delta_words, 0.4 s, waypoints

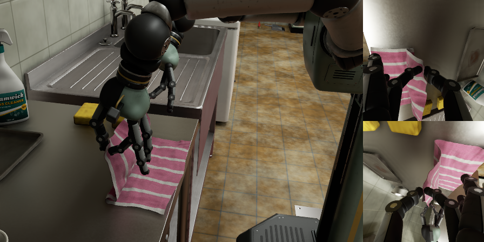R -82 385 920, -39 72 -57, 92 33 -21, 0, tips 0 -9 146, 23 78 145, 0 8 148, -23 77 145. L -127 385 653, -33 94 6, -92 -33 20, 0, tips 0 7 146, 23 -86 142, 0 -10 148, -23 -78 145. Camera 529, 2 45 89, 100 -4 0

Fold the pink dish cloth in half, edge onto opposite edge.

R left 10 down 1 away 2 tipright 2t500514493i500500500m500479490r500501500 L left 10 down 2 away 1 tipright 2t500486493i500497498m500522489r500501500
